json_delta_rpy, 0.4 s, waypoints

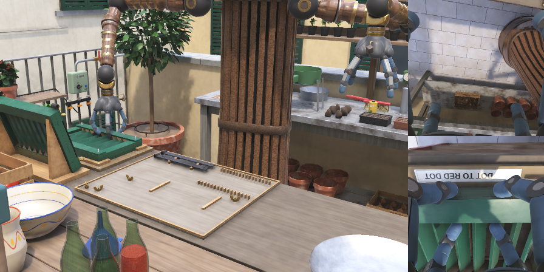R 294 -619 68, 0 0 -100, 86 51 0, 78, tips 0 -49 179, 48 -1 178, -2 48 178, -49 1 178. L 396 549 404, 0 0 -100, 63 -77 0, 195, tips 0 110 179, 110 0 179, 0 -110 179, -110 0 179. Base. Camera 2086 582 728, -89 -35 -31, -37 93 1

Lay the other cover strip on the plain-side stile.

{"right": {"position": {"x": -0.1, "y": 0.6, "z": 26.0}, "grip": 0.41, "thumb": {"thumb_x": 0.0, "thumb_y": -0.7, "thumb_z": -0.1}, "index": {"index_x": 1.3, "index_y": 0.2, "index_z": 0.0}, "middle": {"middle_x": 1.7, "middle_y": 2.8, "middle_z": 0.1}, "ring": {"ring_x": -0.3, "ring_y": -0.9, "ring_z": -0.1}}, "left": {"position": {"x": -0.1, "y": -0.2, "z": 0.1}, "rotation": {"roll": -0.1, "pitch": 0.0, "yaw": 0.0}}, "base": {"forward": 0.1, "left": 0.0, "turn_left": 0.0}}
